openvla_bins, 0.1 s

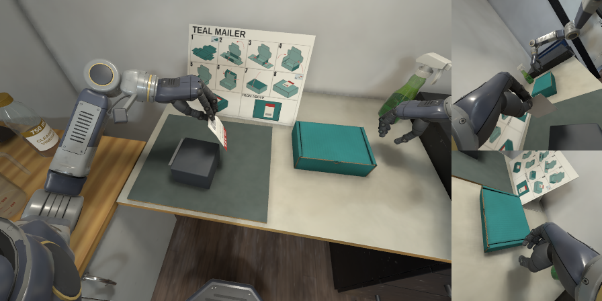R 474 -41 610, 0 61 79, -67 -59 46, 24, tips 15 28 124, 21 66 126, 4 67 125, -12 67 121, -27 69 109. L -39 -86 530, 57 47 68, -82 41 40, 0, tips 14 -39 123, 19 -49 125, 4 -50 125, -12 -46 120, -27 -49 109. Base. Head 8 52. Camera 1474, 0 -61 -79

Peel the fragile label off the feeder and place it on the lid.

129 128 128 128 128 128 64 128 128 128 128 128 128 128 128 128 128 128 128 128 128 128 145 126 130 128 119 117 0 128 128 128 128 128 128 128 129 128 128 128 128 128 128 128 128 128 128 128 128
